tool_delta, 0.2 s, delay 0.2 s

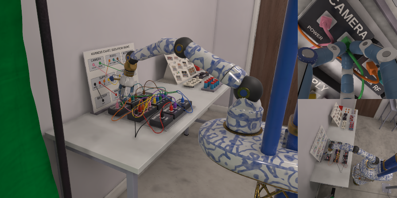R -148 491 1344, -24 97 6, 23 0 97, 7, tips 0 -11 146, 11 6 147, -10 6 147. Base. Camera 1375, 0 34 94, 100 0 0

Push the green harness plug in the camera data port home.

R500500500500500500493t500509496i488493493m513493493
